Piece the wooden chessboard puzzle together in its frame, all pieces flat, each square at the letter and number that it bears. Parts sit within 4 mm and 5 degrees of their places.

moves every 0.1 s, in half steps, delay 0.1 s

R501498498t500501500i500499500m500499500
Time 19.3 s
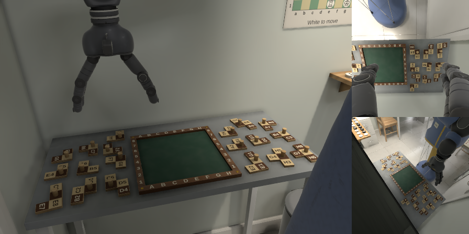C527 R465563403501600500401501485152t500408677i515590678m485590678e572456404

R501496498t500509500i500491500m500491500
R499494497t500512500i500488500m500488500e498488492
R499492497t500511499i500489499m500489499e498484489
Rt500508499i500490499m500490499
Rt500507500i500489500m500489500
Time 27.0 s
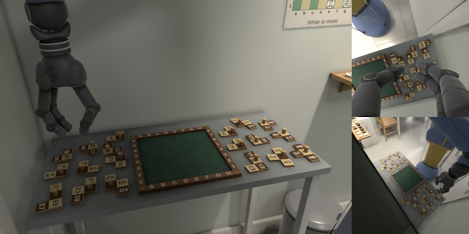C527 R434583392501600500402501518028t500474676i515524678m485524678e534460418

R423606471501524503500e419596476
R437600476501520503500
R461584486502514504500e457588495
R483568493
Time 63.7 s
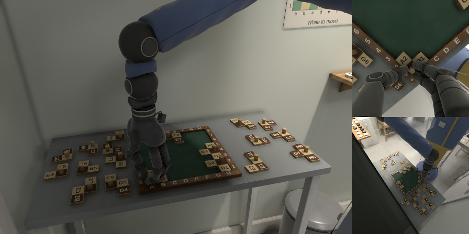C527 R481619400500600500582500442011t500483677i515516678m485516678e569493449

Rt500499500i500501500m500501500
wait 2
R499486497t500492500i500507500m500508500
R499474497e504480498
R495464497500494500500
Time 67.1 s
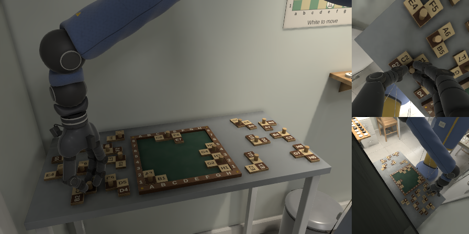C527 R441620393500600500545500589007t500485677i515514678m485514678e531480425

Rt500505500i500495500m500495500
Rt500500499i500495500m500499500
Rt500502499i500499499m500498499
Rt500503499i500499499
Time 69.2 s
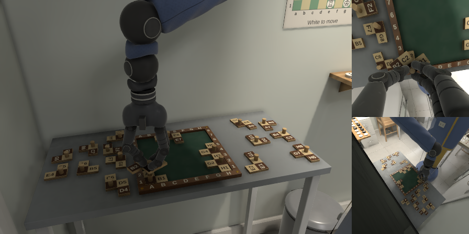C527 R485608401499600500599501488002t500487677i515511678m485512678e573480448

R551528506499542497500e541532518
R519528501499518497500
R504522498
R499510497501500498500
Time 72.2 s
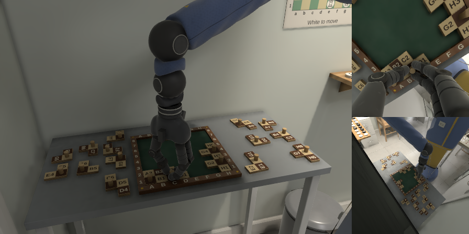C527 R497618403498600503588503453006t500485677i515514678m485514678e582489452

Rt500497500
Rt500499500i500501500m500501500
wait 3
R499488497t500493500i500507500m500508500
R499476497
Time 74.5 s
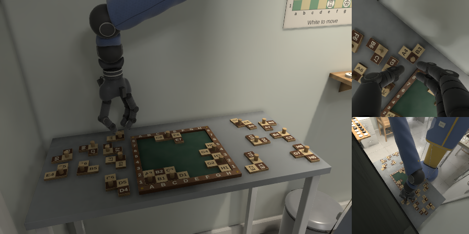C527 R450611460499600505564497577028t500474677i515524678m485525678e548478436

R495508504
hold
hold
hold
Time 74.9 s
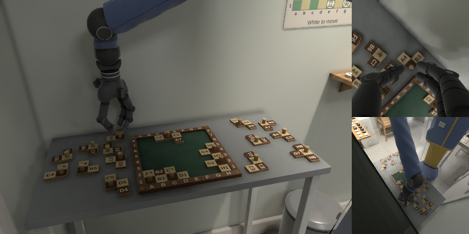C527 R448613461499600506561496579028t500474677i515524678m485525678e548479436

R501498496500500500500
hold
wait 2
R499506497t500506500i500495500m500494500
R499514497
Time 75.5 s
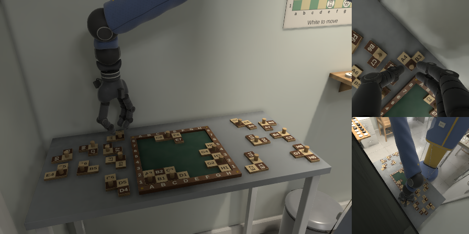C527 R448613461499600506561496579028t500475677i515524678m485525678e548479436

R499522497t500506500i500495500
R501524498t500506500i500495500m500494500
R501520498t500506500i500495500m500494500
R499512497t500506500i500495500m500494500
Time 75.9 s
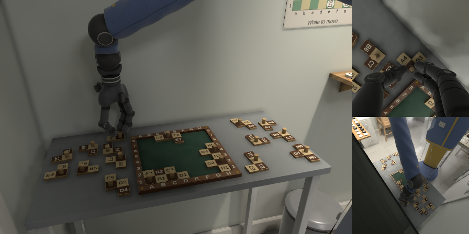C527 R449618461499600506561496579013t500483677i515518678m485518678e547483436

R499504497t500506500i500495500m500494500
Rt500506500i500495500m500494500
Rt500501500i500495500m500494500
Rt500503499i500498499m500498499
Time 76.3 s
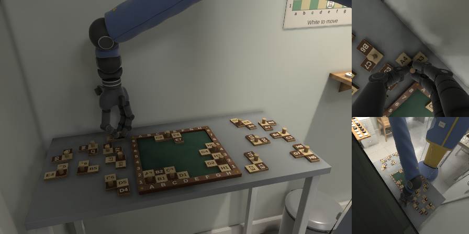C527 R449619461499600506561496579002t500487678i515513679m485511679e547483437

Rt500503498
hold
Rm500498499
hold
R499494497
R499484497
R501472496
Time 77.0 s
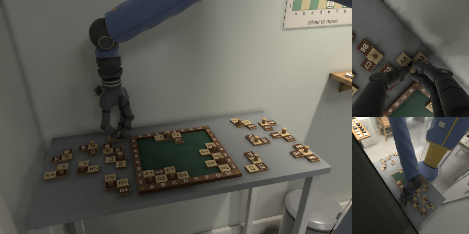C527 R448619461499600506561496579002t500488677i515514678m485512678e547482437

R502458494500504500500
R506448487500512500500
R522454464500534500500
R536468437500558500500
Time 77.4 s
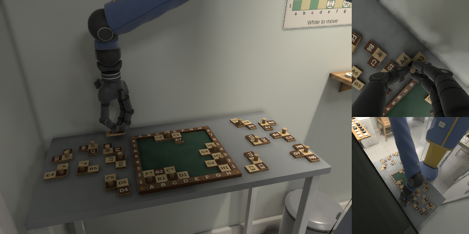C527 R450611459499600506566496575002t500488677i515514678m485512678e551477437

R547484421498574499500e540524527
R551492416498580499500
R553500415498582499500
R553500413498582499500
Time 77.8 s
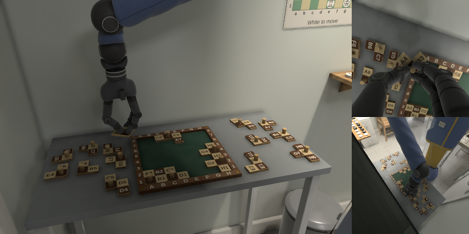C527 R460608444501600506595497532002t500488677i515514678m485511678e560481443

R553500413497584498500
R552500414497584498500e523526516
R552502414497582498500
R547506421498574499500e516526511
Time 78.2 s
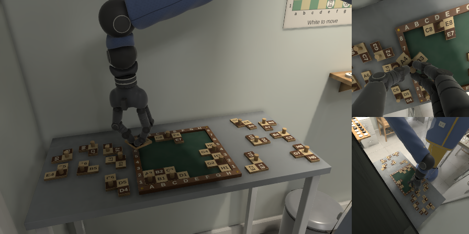C527 R471608426504600504596497473002t500488677i515514678m485511678e567485447

R535518439498556499500e507512505
R522528461497536498500e495494497
R511528481497518498500e486492493
R503522492e489496495
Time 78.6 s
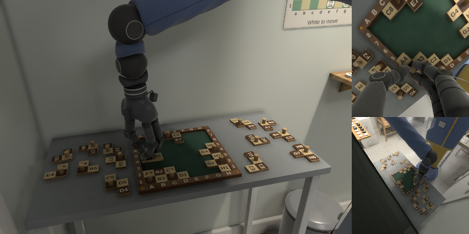C527 R478612416506600502580497441002t500488677i515514678m485511678e567485447

R499510497
hold
hold
hold
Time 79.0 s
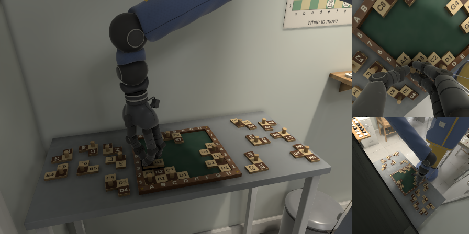C527 R478615416506600501580496440002t500488677i515514678m485511678e567485447

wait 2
R498498499
R497498501
R497500501
R498504499
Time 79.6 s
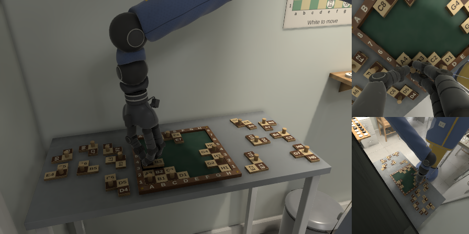C527 R478615416506600501580496440002t500488677i515514678m485511678e566485447

R499508497
R499510497
R498508496
R497506493
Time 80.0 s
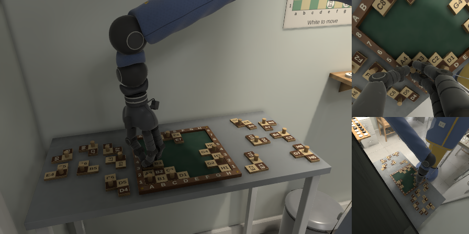C527 R478617416506600501580496440002t500488677i515514678m485511678e566486447

R497504493
R499502494
hold
hold
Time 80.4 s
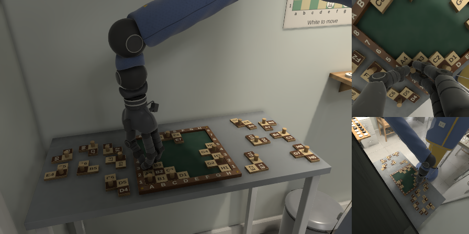C527 R477618416506600501580496440002t500488677i515514678m485511678e565487447

R499498497
hold
Rt500502499m500499499
Rt500501500i500499500
R499498497t500499500i500501500m500501500
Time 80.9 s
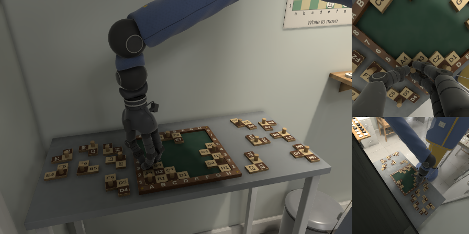C527 R477618415506600501580496440002t500488677i515514678m485512678e565487447

Rt500498500i500502500m500502500
Rt500496500i500504500m500504500
Rt500495500i500505500m500505500
hold
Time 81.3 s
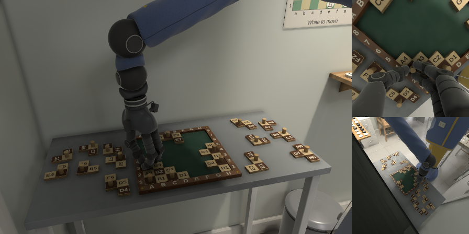C527 R477618415506600501580496440006t500486677i515516678m485513678e565487447

Rt500497500i500501500
Ri500498500
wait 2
R499488497t500492500i500507500m500507500
R498476499
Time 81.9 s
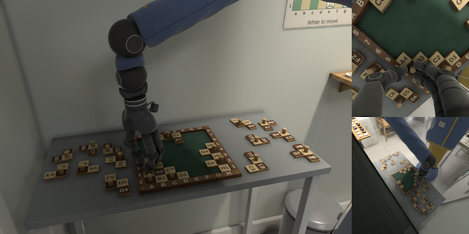C527 R477618415506600501580496440013t500482677i515517678m485517678e565487447

R494462501
R485458507
R464468524502498501500
R441482540501498503500e470494487
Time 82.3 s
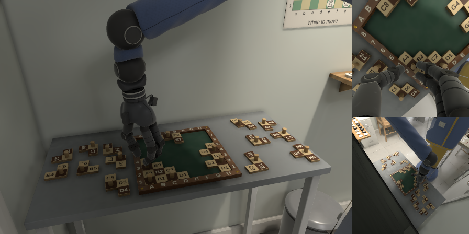C527 R475611417506600501580496440028t500474677i515524678m485524678e565483445

R422492553499500504500e458504483
R412496561499500504500e450510480
R410498564499498504500
R411498562501498506500
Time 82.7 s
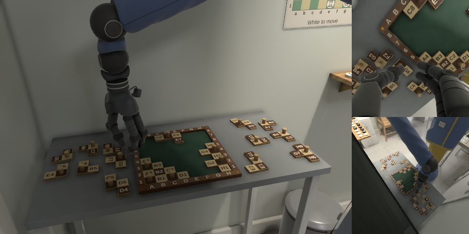C527 R461610427504600500580497441028t500474677i515524678m485524678e557483442

R422502553501498506500
R439508543501500506500
R462510527
R483510510
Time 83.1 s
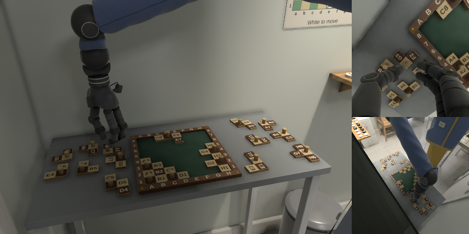C527 R443611439501600499581499441028t500474677i515524678m485524678e545488437

R494506501
R499502497
hold
hold
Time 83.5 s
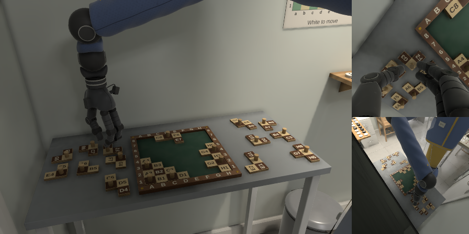C527 R442613440500600500581500441028t500474677i515524678m485524678e545489437

R499498497
hold
R499500497t500505500i500495500m500495500
R499506497t500506500m500494500
R501514498t500506500i500495500m500494500
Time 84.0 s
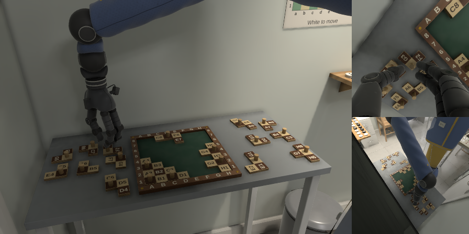C527 R442614440500600500581500441021t500477677i515521678m485521679e545489437

R501520498t500506500i500494500m500494500
R501524498t500506500i500495500m500494500
R499520497t500506500i500494500m500494500
R499514497t500506500i500494500m500494500
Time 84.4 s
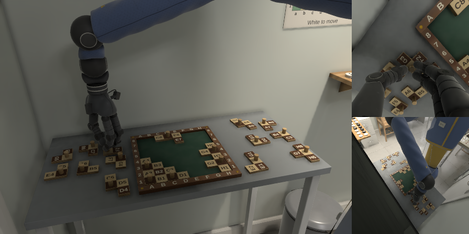C527 R442618440500600500581500441009t500484677i515516678m485515679e545492437

Rt500506500i500494500m500494500
Rt500501500i500494500m500494500
Rt500503498i500498498m500498498
Ri500499498
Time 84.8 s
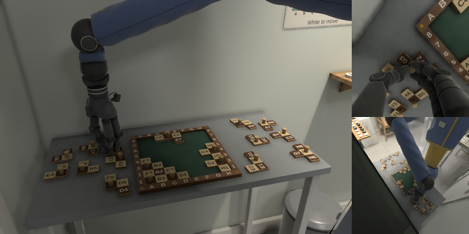C527 R442620440500600500581500441002t500486677i515511679m485510679e544493437

R499498497
hold
hold
R499486497
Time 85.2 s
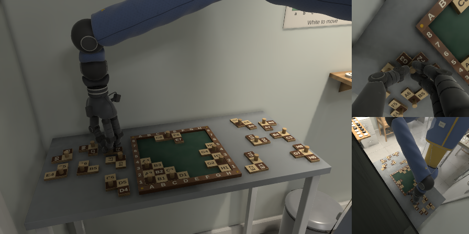C527 R442620440500600500581500441002t500488676i515513678m485511678e544493437

R501472496
R505456496500502500500
R513448495500508500500e512470501
R537454492500522500500
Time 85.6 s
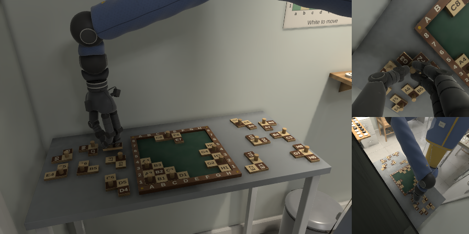C527 R443612440500600500580500439002t500488676i515513678m485511678e547488438

R566468485500540500500
R597486479498558499500
R612492475498568499500e598508545
R619498472498574499500e597486535
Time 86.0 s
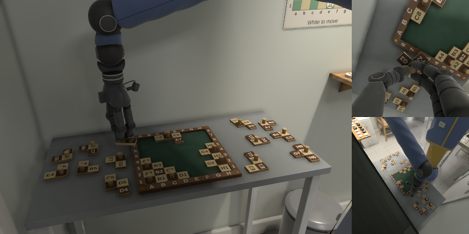C527 R462608437499600500552501414002t500488676i515513678m485511678e565487446

R622498470498576499500e602486531
R622498470497574498500e607506532
R623498473497574498500e604498525
R623500473497576498500e598482516
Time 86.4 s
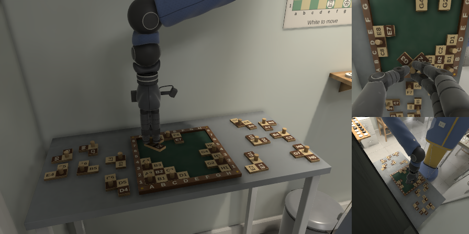C527 R487608431499600501500501400001t500488676i515513678m485511677e587484453

R621500472498576499500e600490513
R619500472498572499500
R606504476497564498500
R577514483497548498500
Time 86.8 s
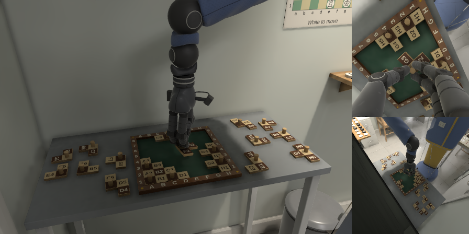C527 R512608426499600501451500413001t500488676i515513678m485511677e609484456

R545528487499530497500
R520530492499514497500
R505522496
R501512498
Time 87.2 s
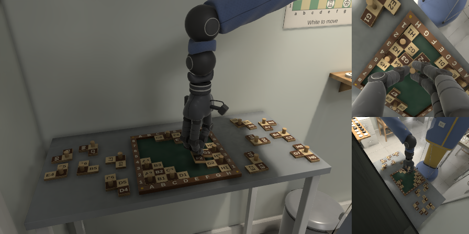C527 R518614425500600500439500421001t500488676i515513678m485511677e613489457

hold
hold
hold
hold
hold
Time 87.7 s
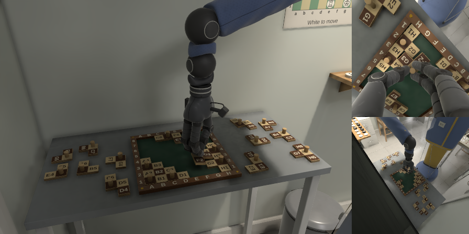C527 R518615425500600500439500421001t500488676i515513678m485511677e613489457

hold
R497496498
hold
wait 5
R501498496503496495500e480494498
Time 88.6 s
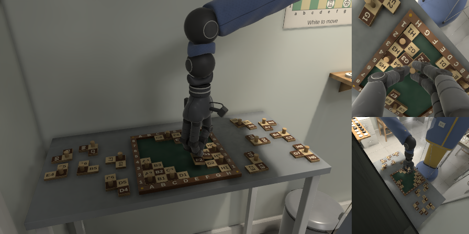C527 R518615425500600500439500421001t500488676i515513678m485511677e612489457

R499500494507494490500e459484496
R497500493508494488500e447478493
R500502493508494488500e452474492
Re465472491
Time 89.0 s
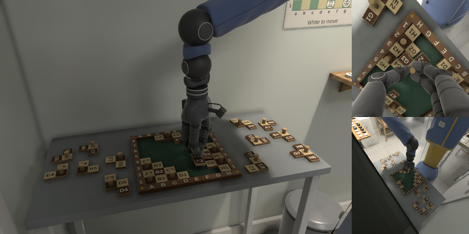C527 R518615425506600504443507418001t500488676i515513678m485511677e603484455

R499500497502498497500e478478492
R499500497e492490497
R501504498e500502500
R498506499
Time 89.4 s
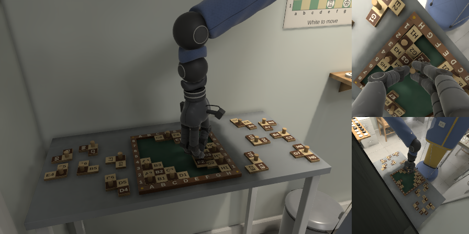C527 R518616425508599506444510418001t500488676i515513678m485511677e600481454

R499508497
R499506497
R501504498
R501504498
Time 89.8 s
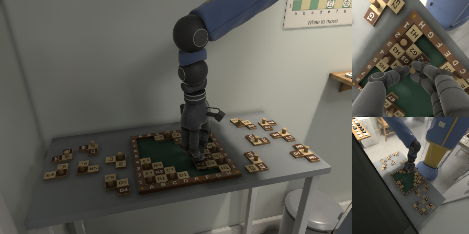C527 R518618425508599506444510418001t500488676i515513678m485511677e600482454

hold
R499500497
hold
hold
hold
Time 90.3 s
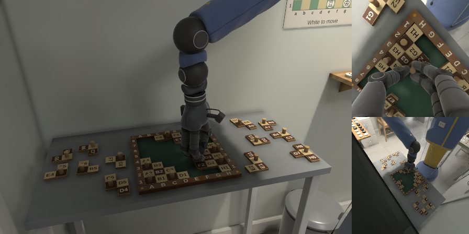C527 R518619425508599506444510418001t500488676i515513678m485511677e600482455

Rt500499500i500499500m500501500
Rt500496500i500502500m500503500
Rt500494500i500504500m500506500
Ri500504500
Ri500504500m500505501
Rm500504501
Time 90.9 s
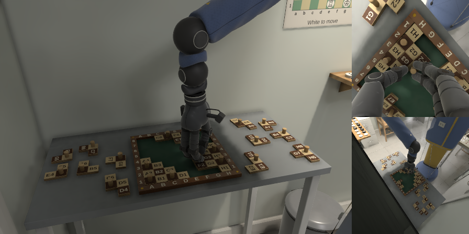C527 R518619425508599506444510418012t500482676i515517678m485516677e600483455

hold
Ri500500501m500503501
Ri500499500
hold
R499498497t500495500i500505500m500508501
R499488497t500492500i500508500m500512501
R501476496i500507500m500513501
R506462499500502500500m500506500
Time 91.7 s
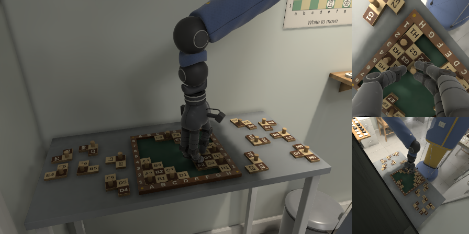C527 R518617425508599506444510418025t500476676i515522678m485525678e600481454

R514456505500506500500m500499500
R542464517499520502500m500496499e560486500
R572480530499536502500e594498504
R599490544498548503500m500498500e629512504
